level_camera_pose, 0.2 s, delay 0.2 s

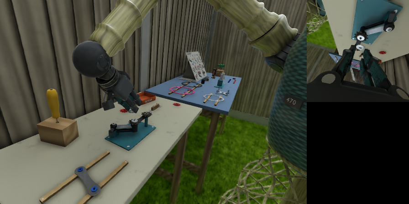R -62 224 525, 36 73 58, -85 1 52, 24. Camera 369, 2 38 93, 100 -6 0
R484556381536573558415501552024

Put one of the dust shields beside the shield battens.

R472560362536573558414501552022
